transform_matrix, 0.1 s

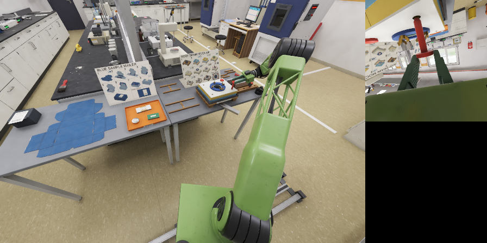R 955 -129 172, -20 92 -34, -98 -21 -1, 33. Base. Head 5 49. Camera 18 202 704, 66 6 -75, 9 -100 0
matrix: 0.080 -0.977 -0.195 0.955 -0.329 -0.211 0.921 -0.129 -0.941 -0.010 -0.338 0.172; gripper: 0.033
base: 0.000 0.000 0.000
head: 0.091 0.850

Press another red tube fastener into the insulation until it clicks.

matrix: 0.081 -0.978 -0.194 0.954 -0.331 -0.210 0.920 -0.129 -0.940 -0.011 -0.341 0.156; gripper: 0.024
